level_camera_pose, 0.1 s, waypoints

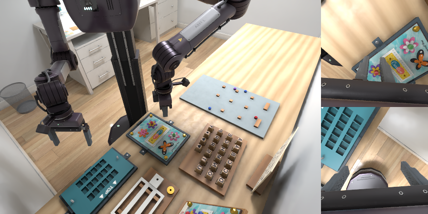R -348 536 356, -6 98 -17, -100 -6 0, 110. L -11 569 521, 0 100 0, 11 0 -99, 22. Base. Camera 646, -4 72 69, 100 5 0
R413634339494598483400494500110 L497642380500600500511500401022 B500500500

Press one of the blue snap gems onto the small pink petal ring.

R413634339495599484400495500110 L521641388500600500512500401026
